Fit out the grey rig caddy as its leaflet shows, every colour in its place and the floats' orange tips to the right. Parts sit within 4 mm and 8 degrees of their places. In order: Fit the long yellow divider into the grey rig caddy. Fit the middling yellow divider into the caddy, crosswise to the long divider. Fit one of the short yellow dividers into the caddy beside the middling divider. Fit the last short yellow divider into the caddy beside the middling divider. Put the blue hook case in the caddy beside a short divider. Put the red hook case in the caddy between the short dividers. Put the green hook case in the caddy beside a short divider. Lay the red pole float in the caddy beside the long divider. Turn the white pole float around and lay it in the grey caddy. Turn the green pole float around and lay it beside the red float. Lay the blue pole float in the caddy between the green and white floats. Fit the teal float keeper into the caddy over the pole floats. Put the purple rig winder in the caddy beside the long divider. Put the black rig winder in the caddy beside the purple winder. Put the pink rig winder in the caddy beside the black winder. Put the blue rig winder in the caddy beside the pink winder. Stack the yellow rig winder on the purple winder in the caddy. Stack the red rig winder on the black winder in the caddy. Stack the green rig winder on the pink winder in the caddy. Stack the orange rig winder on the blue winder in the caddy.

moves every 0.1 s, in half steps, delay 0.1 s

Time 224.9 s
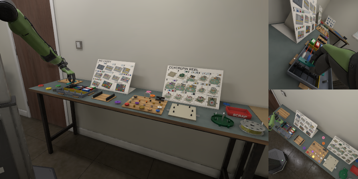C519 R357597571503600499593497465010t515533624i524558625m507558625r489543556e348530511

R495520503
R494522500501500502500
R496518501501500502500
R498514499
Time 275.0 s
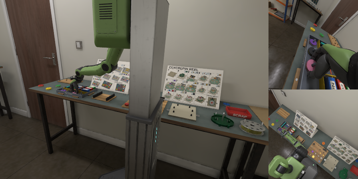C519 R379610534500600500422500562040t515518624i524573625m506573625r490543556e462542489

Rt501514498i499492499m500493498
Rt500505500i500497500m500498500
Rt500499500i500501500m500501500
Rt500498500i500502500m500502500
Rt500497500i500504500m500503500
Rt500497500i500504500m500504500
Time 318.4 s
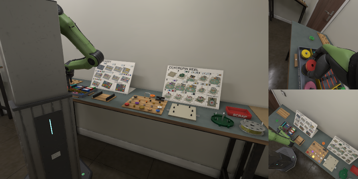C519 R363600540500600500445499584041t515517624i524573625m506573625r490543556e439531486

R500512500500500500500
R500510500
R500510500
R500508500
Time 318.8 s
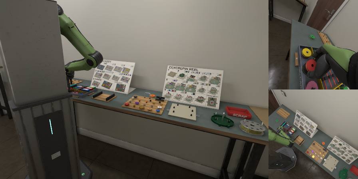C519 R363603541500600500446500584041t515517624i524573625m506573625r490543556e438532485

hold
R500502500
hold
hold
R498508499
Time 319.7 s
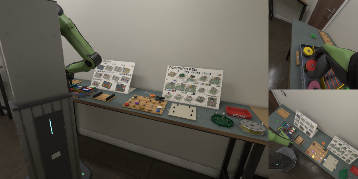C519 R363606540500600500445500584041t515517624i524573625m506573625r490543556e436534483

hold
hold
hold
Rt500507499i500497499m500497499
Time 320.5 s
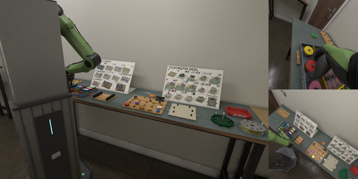C519 R363607541500600500445500584044t515515624i524574625m506575625r490543556e436534483

hold
Rt500499500i500503500m500503500r500498504
Rt501501500r500497506
R500492500r500498508
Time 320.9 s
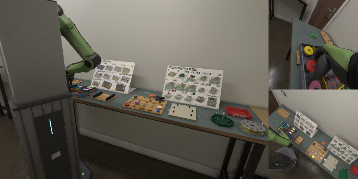C519 R363607541500600500445500584050t514513624i524578625m506579625r490541558e436534483

R500480500
R497464510503500497500r500500504
R492454529506498493500
R478456556510498493500t500496500i500505500m500504500
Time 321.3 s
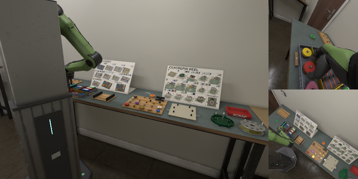C519 R363602542501600501445500584050t515514624i524579625m506580625r490540565e437533485

R465474579510502493500r500500501
R451490592510508495500
R440500593506512495500
R433504589502512499500
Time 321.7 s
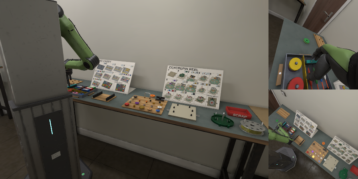C519 R355598558506599508447496585058t515510624i524584625m506583625r490540566e430537494

R426504583499512502500
R420504575497510503500
R414502569496508505500
R408502559494506507500
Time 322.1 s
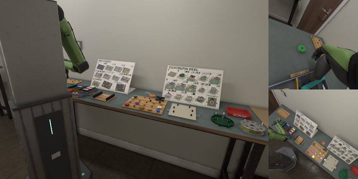C519 R339599574506600507454497589058t515510624i524584625m506583625r490540566e409546502

R405504550492504506500
R413510535492502506500
R429518521494500507500
R455518510496500505500
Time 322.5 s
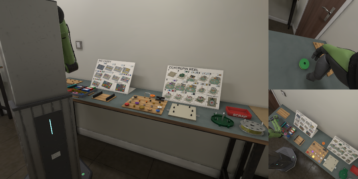C519 R321600583502600501457500590058t515510624i524584625m506583625r490540566e387548509

R480510503
hold
hold
hold
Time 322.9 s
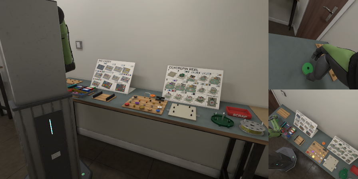C519 R316602583500600500457500590058t515510624i524584625m506583625r490540566e381548511

hold
R500516500500500500500
R502532499500498500500
R501538498
R500530500500498500500
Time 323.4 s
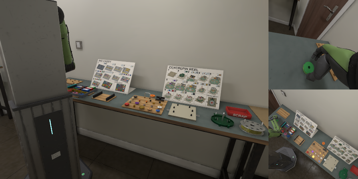C519 R317605583500600500456500590058t515510624i524584625m506583625r490540566e380548510

R500524500500498500500
R500518500
R500510500
hold
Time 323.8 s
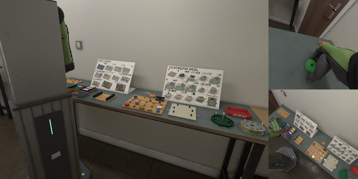C519 R317611583500600500455500589058t515510624i524584625m506583625r490540566e379548510

hold
R500500500t500505500i500495500m500496500
Rt500506500m500495500
Ri500495500m500495500
Rt500504500i500495500m500495500
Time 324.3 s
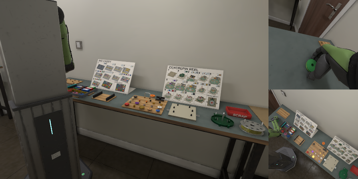C519 R317611583500600500455500589050t515515624i524580625m506580625r490540566e379548510

Rt500504500i500495500m500495500
Rt500504500i500495500m500495500
Rt500499500i500499500m500495500
Rt500504499i500499500m500498499
Rt501511498i499496499m500496498r500501498
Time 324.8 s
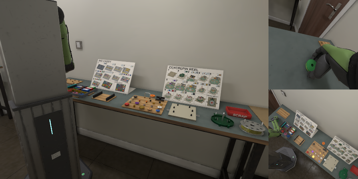C519 R317611583500600500455500589043t515516625i524575625m506574626r490540566e379548510

Rt501519497i499493499m500494498r500500497
R500498500i499492499m500493498r500500497
R500488500t501517497i499491499m500491498r500500497
R499476504500502500500r500500497
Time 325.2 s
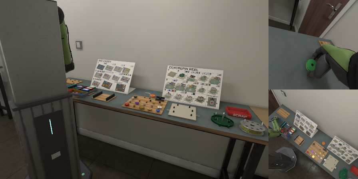C519 R317611583500600500455500589040t515519624i524575625m506574625r490540563e379548510

R498468522500504500500r500500497
R496464544501508498500r500501497
R494462571501514498500
R495464588500516500500t500517497r500501497
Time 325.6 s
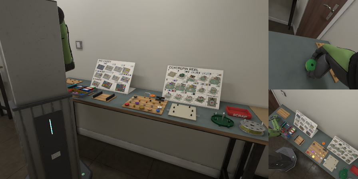C519 R316605588500600500458500591040t516519624i524575625m506574625r490541560e378547514

R498466587500516500500
R501472569500514500500
R504482538r500501499
R502492513
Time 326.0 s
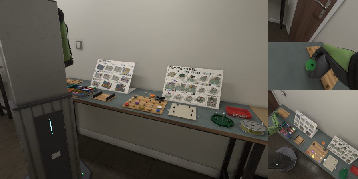C519 R315599604501600500468501595040t515519624i524574625m506574625r490542557e371540525

hold
hold
B499500501
B493500508
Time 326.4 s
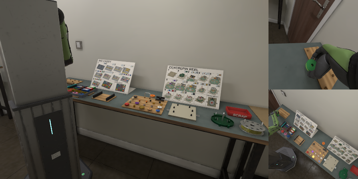C519 R316598605501600500469500595040t515519624i524574625m506574625r490543556e371540526

B481500520
B467499539
R502494494 B454497559
B444496571
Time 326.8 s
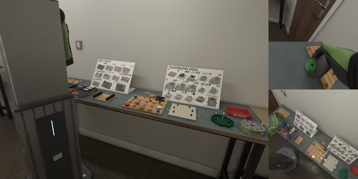C519 R315599600501600500466501594040t515519624i524574625m506574625r490543556e373540522

B437494576
B434494579
R500500500 B434493578
B437494572
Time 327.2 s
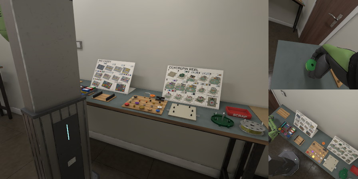C519 R304598571501600500449500586040t515519624i524574625m506574625r490543556e375540507

R498500499 B443494564
B452495551
R499502502 B463496537
R499504504 B477497520
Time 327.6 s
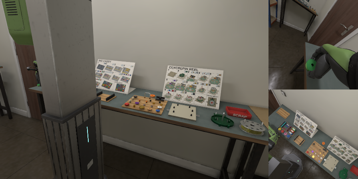C519 R299598542500600500433500575040t515519624i524574625m506574625r490543556e381539492

R499504504 B490497505
R497504503 B491497495
Rt502517497 B480498490
B464498484
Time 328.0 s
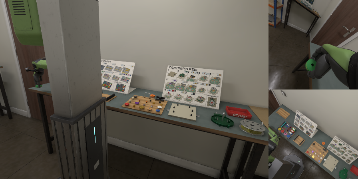C519 R301598537501600500431500572040t515519624i524574625m506574625r490543556e385540489

B452499476
R513490498 B442500470
R506496500499502502500 B436501465
B433501464
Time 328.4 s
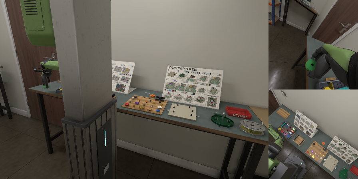C519 R323598536501600500433500575040t515519624i524574625m506574625r490543556e405540485

B435501465
B438502467
B445502468
B454502474
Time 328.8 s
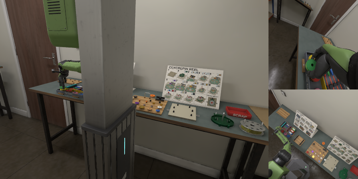C519 R358598535500600500440500580040t515519624i524574625m506574625r490543556e436540478

B467501481
B481501487
hold
R493504502
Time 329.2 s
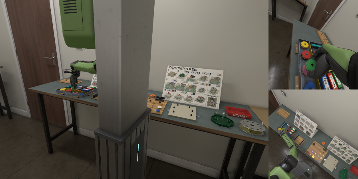C519 R379597533500600500444500583040t515519624i524574625m506574625r490543556e454540473

hold
hold
hold
hold
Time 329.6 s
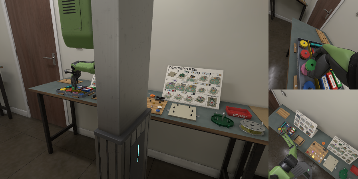C519 R379598534500600500445500583040t515519624i524574625m506574625r490543556e454540473

hold
hold
hold
hold
